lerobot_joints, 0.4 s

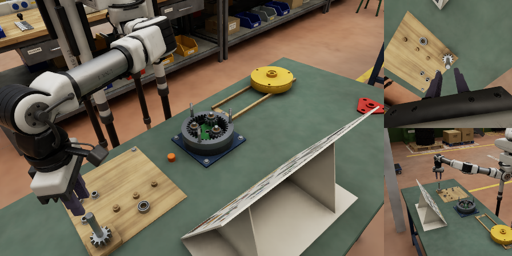R joints 12 105 95 59 76 93 54, 729 -431 168, 1 1 -100, 82 -57 0, 29. Torso joints 650. Base. Camera 1132 -438 591, -62 46 -63, 64 76 -8
{"j1.pos": 12.0, "j2.pos": 104.6, "j3.pos": 95.4, "j4.pos": 59.0, "j5.pos": 75.7, "j6.pos": 93.4, "j7.pos": 54.4, "grip.pos": 27, "t1.pos": 649.6, "forward.pos": 0.0, "left.pos": 0.0, "turn_left.pos": 0.0}

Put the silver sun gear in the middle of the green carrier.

{"j1.pos": 10.9, "j2.pos": 101.2, "j3.pos": 96.5, "j4.pos": 61.2, "j5.pos": 76.9, "j6.pos": 89.8, "j7.pos": 53.6, "grip.pos": 27, "t1.pos": 649.6, "forward.pos": -0.1, "left.pos": 0.1, "turn_left.pos": 0.0}
